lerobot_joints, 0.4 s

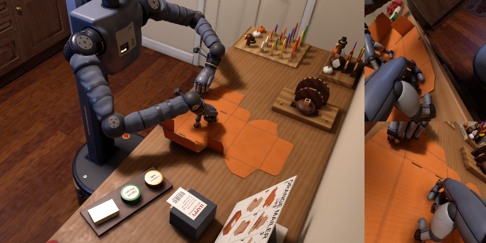R joints 54 26 -62 91 71 -65 -22, 527 -8 -1, 1 1 -100, 27 96 1, 26, tips 16 18 106, 16 75 107, 6 44 74, -10 40 66, -22 39 60. L joints 39 57 -52 113 95 -64 -51, 410 163 -3, 0 -8 -100, 1 100 -8, 16, tips 17 -24 106, 17 -66 107, 6 -44 75, -10 -40 66, -21 -39 60. Torso joints 677. Base. Camera 999 -1115 1118, -34 65 -68, 86 51 6
{"right_j1.pos": 54.4, "right_j2.pos": 26.0, "right_j3.pos": -61.9, "right_j4.pos": 91.4, "right_j5.pos": 71.3, "right_j6.pos": -64.5, "right_j7.pos": -21.9, "right_grip.pos": 27, "right_thumb_x.pos": 16.1, "right_thumb_y.pos": 18.1, "right_thumb_z.pos": 106.4, "right_index_x.pos": 16.3, "right_index_y.pos": 74.7, "right_index_z.pos": 107.2, "right_middle_x.pos": 6.5, "right_middle_y.pos": 43.6, "right_middle_z.pos": 74.2, "right_ring_x.pos": -10.2, "right_ring_y.pos": 40.5, "right_ring_z.pos": 65.8, "right_little_x.pos": -21.5, "right_little_y.pos": 38.7, "right_little_z.pos": 59.6, "left_j1.pos": 38.7, "left_j2.pos": 57.1, "left_j3.pos": -51.5, "left_j4.pos": 112.7, "left_j5.pos": 95.3, "left_j6.pos": -64.0, "left_j7.pos": -51.2, "left_grip.pos": 16, "left_thumb_x.pos": 17.0, "left_thumb_y.pos": -24.3, "left_thumb_z.pos": 106.3, "left_index_x.pos": 17.4, "left_index_y.pos": -66.3, "left_index_z.pos": 107.3, "left_middle_x.pos": 6.2, "left_middle_y.pos": -43.7, "left_middle_z.pos": 74.8, "left_ring_x.pos": -10.0, "left_ring_y.pos": -40.3, "left_ring_z.pos": 66.4, "left_little_x.pos": -21.5, "left_little_y.pos": -39.3, "left_little_z.pos": 59.7, "t1.pos": 677.3, "forward.pos": 0.0, "left.pos": 0.0, "turn_left.pos": 0.0}

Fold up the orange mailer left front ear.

{"right_j1.pos": 53.4, "right_j2.pos": 25.8, "right_j3.pos": -62.4, "right_j4.pos": 89.8, "right_j5.pos": 71.3, "right_j6.pos": -63.8, "right_j7.pos": -23.2, "right_grip.pos": 29, "right_thumb_x.pos": 17.0, "right_thumb_y.pos": 17.5, "right_thumb_z.pos": 107.2, "right_index_x.pos": 15.3, "right_index_y.pos": 77.3, "right_index_z.pos": 110.2, "right_middle_x.pos": 6.5, "right_middle_y.pos": 43.6, "right_middle_z.pos": 74.3, "right_ring_x.pos": -10.2, "right_ring_y.pos": 40.5, "right_ring_z.pos": 65.8, "right_little_x.pos": -21.2, "right_little_y.pos": 38.6, "right_little_z.pos": 59.6, "left_j1.pos": 40.4, "left_j2.pos": 55.5, "left_j3.pos": -51.7, "left_j4.pos": 113.1, "left_j5.pos": 94.5, "left_j6.pos": -65.3, "left_j7.pos": -48.5, "left_grip.pos": 0, "left_thumb_x.pos": 17.2, "left_thumb_y.pos": -28.8, "left_thumb_z.pos": 105.0, "left_index_x.pos": 18.0, "left_index_y.pos": -62.3, "left_index_z.pos": 106.3, "left_middle_x.pos": 6.2, "left_middle_y.pos": -43.7, "left_middle_z.pos": 71.8, "left_ring_x.pos": -10.0, "left_ring_y.pos": -40.3, "left_ring_z.pos": 63.9, "left_little_x.pos": -21.0, "left_little_y.pos": -39.3, "left_little_z.pos": 57.2, "t1.pos": 676.2, "forward.pos": 0.0, "left.pos": 0.0, "turn_left.pos": 0.0}
